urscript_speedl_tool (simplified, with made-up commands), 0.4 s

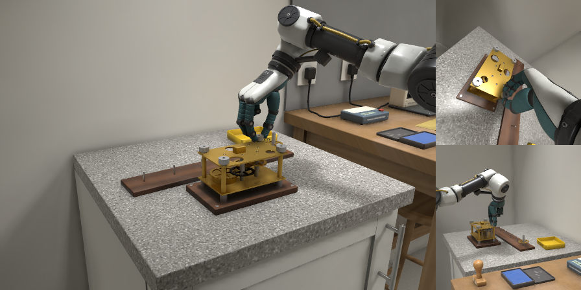R 91 251 809, 0 100 1, -91 1 -42, 11, tips 14 34 124, 23 62 125, 6 57 125, -10 41 57, -22 41 51. Base. Camera 1227, 0 32 95, 100 0 0

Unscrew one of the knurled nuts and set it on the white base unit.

speedl(in_tool([-0.002, 0.002, 0.000, -0.01, -0.02, -1.06]), a=5)
rq_move(255)
set_thumb([0.000, 0.000, 0.000])
set_index([0.000, 0.000, 0.000])
set_middle([0.000, 0.000, 0.000])
set_ring([-0.002, 0.002, -0.001])
set_little([0.000, 0.000, 0.000])
set_base([0.000, 0.000, 0.000])
